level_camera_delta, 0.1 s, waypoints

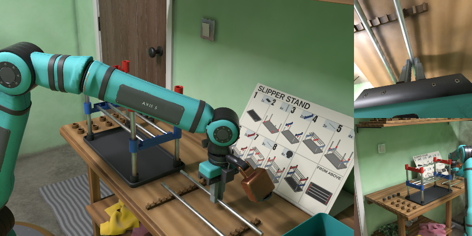R 128 624 834, 0 100 1, 82 0 58, 11. Base. Camera 671, 1 41 91, 100 -2 0

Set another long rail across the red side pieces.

R507402523500500500489
